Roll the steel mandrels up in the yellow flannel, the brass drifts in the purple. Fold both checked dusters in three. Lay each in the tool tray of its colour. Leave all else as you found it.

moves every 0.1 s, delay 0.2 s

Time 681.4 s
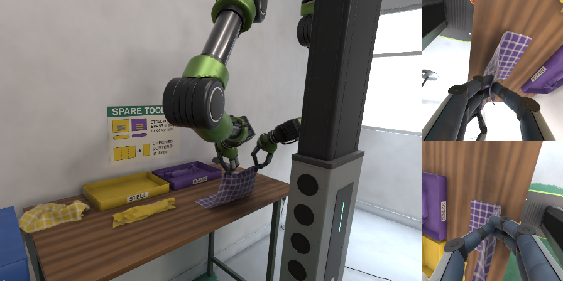C512 R555584523479593530580534450000t500495645i512502646m488504648e650515543 L518580489514588545422482559000t500504645i512494648m488496647e497509375

R483501518 L483500518500500500500
R484502518 L482501519
R483505519500499500500 L481503520
R481509521 L480507521
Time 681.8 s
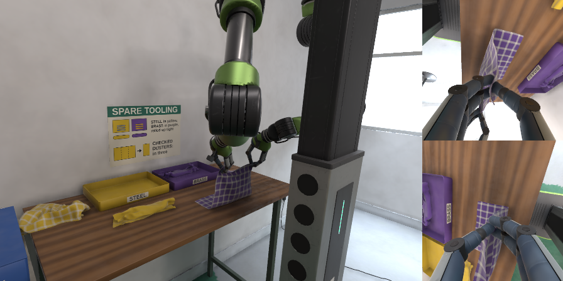C512 R550584528478593530579535449000t500495645i512502646m488504648e655517527 L514580494514588545422482560000t500504645i512494648m488496647e517512375

R478515524 L479513522500499499500
R477520525499500500500 L477519523
R477523524498500499500 L477523523499500498500
R479524522 L478524523
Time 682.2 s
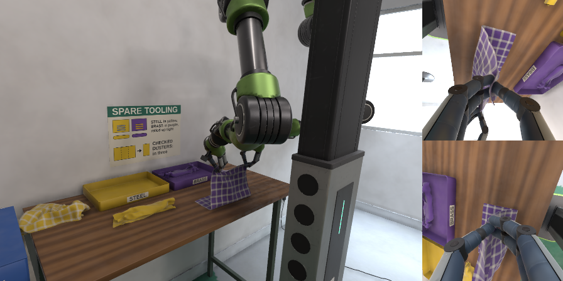C512 R544588535479593530580534450000t500495645i512502646m488504648e653520512 L508583501514588545421482559000t500504645i512494648m488496647e530518383

R484521518499500499500 L481522520499500499500
R488516514 L485518515499500499500
R493509509 L491511509
hold
